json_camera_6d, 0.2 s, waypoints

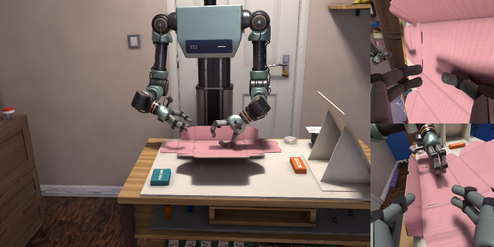R 11 2 1531, 90 44 -3, -22 38 -90, 62, tips 0 -39 141, 12 41 142, -12 40 142. L 133 72 1498, -77 61 20, 64 75 19, 29, tips 0 23 129, 12 -23 131, -12 -23 131. Base. Camera 592, -3 -95 -32
{"right": {"position": [0.011, 0.002, 1.531], "rotation": [0.386, -0.811, -0.439, -0.220, 0.382, -0.898], "gripper": 0.062, "thumb": [0.000, -0.039, 0.141], "index": [0.012, 0.041, 0.142], "middle": [-0.012, 0.040, 0.142]}, "left": {"position": [0.133, 0.072, 1.498], "rotation": [0.033, -0.270, 0.962, 0.640, 0.745, 0.187], "gripper": 0.029, "thumb": [0.000, 0.023, 0.129], "index": [0.012, -0.023, 0.131], "middle": [-0.012, -0.023, 0.131]}, "base": [0.000, 0.000, 0.000]}

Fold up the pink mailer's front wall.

{"right": {"position": [-0.020, 0.025, 1.491], "rotation": [0.296, -0.771, -0.564, -0.297, 0.487, -0.821], "gripper": 0.065, "thumb": [0.000, -0.042, 0.141], "index": [0.012, 0.041, 0.142], "middle": [-0.012, 0.041, 0.142]}, "left": {"position": [0.134, 0.084, 1.503], "rotation": [0.036, -0.284, 0.958, 0.623, 0.756, 0.200], "gripper": 0.047, "thumb": [0.000, 0.040, 0.132], "index": [0.012, -0.023, 0.131], "middle": [-0.012, -0.023, 0.131]}, "base": [0.000, 0.000, 0.000]}
